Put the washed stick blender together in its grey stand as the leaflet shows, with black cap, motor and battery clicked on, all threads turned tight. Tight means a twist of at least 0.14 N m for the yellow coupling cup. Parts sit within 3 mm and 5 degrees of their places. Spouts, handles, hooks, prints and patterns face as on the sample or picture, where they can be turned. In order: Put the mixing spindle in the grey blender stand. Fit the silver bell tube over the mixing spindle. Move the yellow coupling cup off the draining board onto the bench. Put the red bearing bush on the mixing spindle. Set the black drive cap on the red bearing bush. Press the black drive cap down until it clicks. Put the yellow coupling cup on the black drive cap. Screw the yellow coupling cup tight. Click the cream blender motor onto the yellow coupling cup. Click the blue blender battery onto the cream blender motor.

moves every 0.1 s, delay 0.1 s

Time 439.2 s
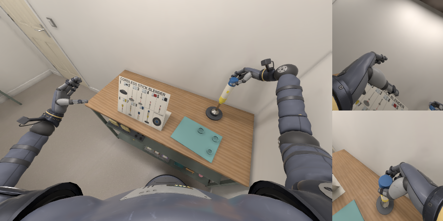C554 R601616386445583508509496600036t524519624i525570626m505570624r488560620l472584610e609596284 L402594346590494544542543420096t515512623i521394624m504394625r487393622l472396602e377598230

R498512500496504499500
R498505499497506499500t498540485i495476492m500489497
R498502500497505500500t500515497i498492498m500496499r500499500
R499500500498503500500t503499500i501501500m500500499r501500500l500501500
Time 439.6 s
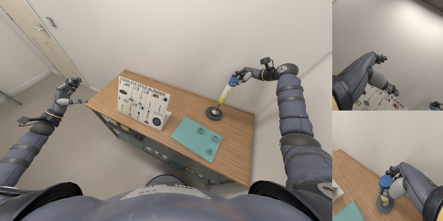C555 R600615385446584510515499599037t521519624i525570626m505571625r488562621l472584610e610596281 L402594345590494544542543420096t515512623i521394624m504394625r487393622l472396602e376598229

R499500500499502500500t503498500i502502500m500501500r500501500l500503500
Rt503498500i501503500m500502500r500503500l500504500
Rt502497499i500504500m500503500r500504500l501502500
Rt497492499i498511499m500512500r500513501l500509497
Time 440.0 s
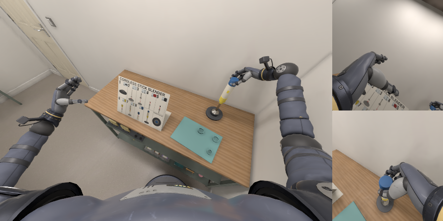C555 R600615384447584510519500598042t523516624i526573626m505573625r488563621l472587610e610597280 L402594345590494544542543420096t515512623i521394624m504394625r487393622l472396602e376598228

Rt494494500i497509499m500510500r500514501l500507497
Rt493498501i497505500m500505501r500514500l500504499
Ri498501500r500508500l500498501
Rt497502500i498500500l500496502
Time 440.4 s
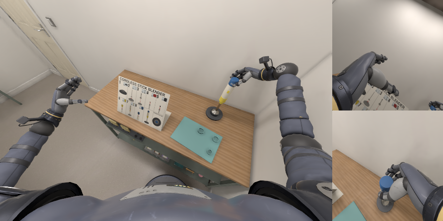C555 R600615384446584510519500598059t518509624i523583625m504584625r488578622l472594607e610597280 L402594345590494544542543420096t515512623i521394624m504394625r487393622l472396602e376598228

R500499499r500502500l500495502
R502496499l500495501
R505493499l500495500
R508489499
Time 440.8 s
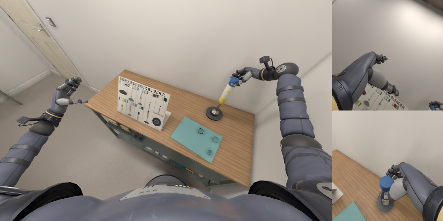C555 R600614384446584510519500598056t516511624i521583625m504583626r488583622l472588610e610596280 L402594345590494544542543420096t515512623i521394624m504394625r487393622l472396602e376598228

R510487498
R509484498
R509479498
R511471498
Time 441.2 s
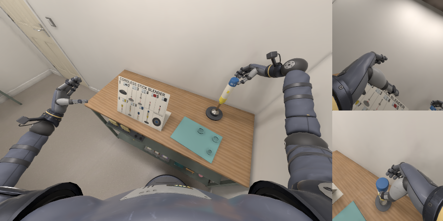C555 R603608384447584510519500598056t515511624i521583625m504583626r488583621l472585609e612593280 L402594345590494544542543420096t515512623i521394624m504394625r487393622l472396602e376598228

R513465497
R512466497
R511471498
R507480499
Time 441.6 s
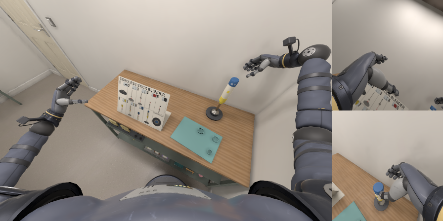C555 R609594382447584510519500598056t515511624i521583625m504583626r488583621l472585609e615587283 L402594345590494544542543420096t515512623i521394624m504394625r487393622l472396602e376598228

R504488499
R502495500
hold
hold
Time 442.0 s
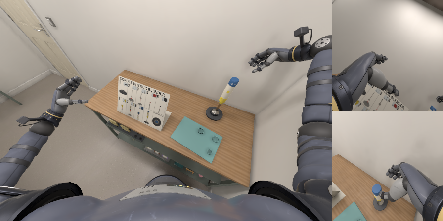C555 R611588382446584510519500598056t515511624i521583625m504583626r488583621l472585609e615583284 L402594345590494544542543420096t515512623i521394624m504394625r487393622l472396602e376598228

hold
R495502500
R489504501
R480502503500502502500
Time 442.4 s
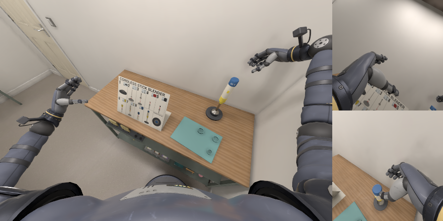C555 R609589382446584510519500598056t515511624i521583625m504583626r488583621l472585609e615584284 L402594345590494544542543420096t515512623i521394624m504394625r487393622l472396602e376598228

R470496504501504504500
R462488504502507507500
R458483504503509510500
R457486504503510511500
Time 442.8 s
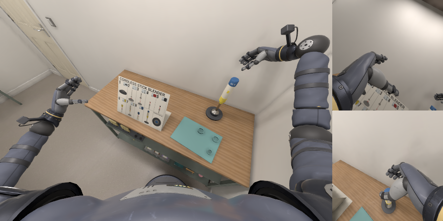C555 R596585384441579516527500596056t515511624i521583625m504583626r488583621l472585609e613588284 L402594345590494544542543420096t515512623i521394624m504394625r487393622l472396602e376598228

R458495504503510511500
R460508504504510511500
R463521504505510511500
R466532503506511511500
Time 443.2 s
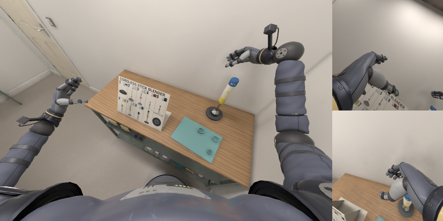C555 R577585387433567530541500591056t515511624i521583625m504583626r488583621l472585609e607597283 L402594345590494544542543420096t515512623i521394624m504394625r487393622l472396602e376598228

R469540502506512512500
R472545501507512512500
R474548501508512511500
R477550501508512510500
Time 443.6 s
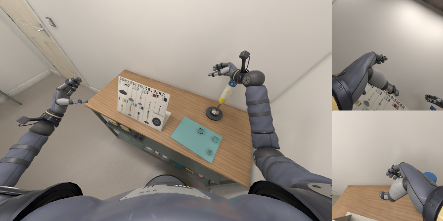C555 R564603388429551549557500582056t515511624i521583625m504583626r488583621l472585609e594614275 L402594345590494544542543420096t515512623i521394624m504394625r487393622l472396602e376598228

R479550501508512510500
R479550502508512510500e453524476
R480550501508511509500e459517480
R482544501507508506500e465511486
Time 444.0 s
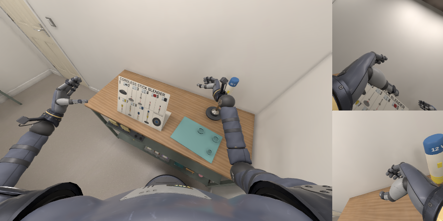C555 R554624390433533566571500571056t515511624i521583625m504583626r488583621l472585609e574627263 L402594345590494544542543420096t515512623i521394624m504394625r487393622l472396602e376598228

R484536501505505503500e471506493
R488524501502503502500e480502498
R492514501
hold
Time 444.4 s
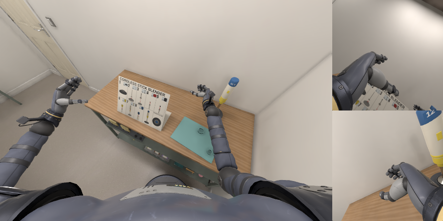C555 R548638390436526573575500566056t515511624i521583625m504583626r488583621l472585609e562630259 L402594345590494544542543420096t515512623i521394624m504394625r487393622l472396602e376598228

R500501500
hold
hold
hold
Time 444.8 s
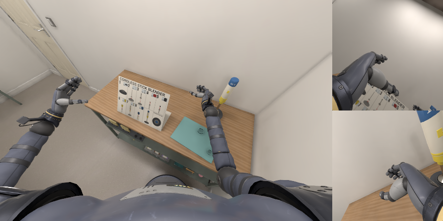C555 R547639390436526573575500566056t515511624i521583625m504583626r488583621l472585609e561630260 L402594345590494544542543420096t515512623i521394624m504394625r487393622l472396602e376598228

hold
hold
hold
hold
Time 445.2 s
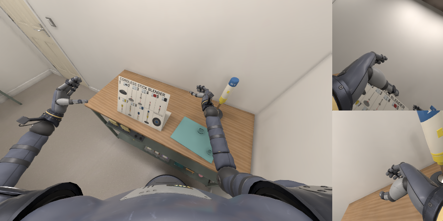C555 R548639390436526573575500566056t515511624i521583625m504583626r488583621l472585609e561630260 L402594345590494544542543420096t515512623i521394624m504394625r487393622l472396602e376598228

done
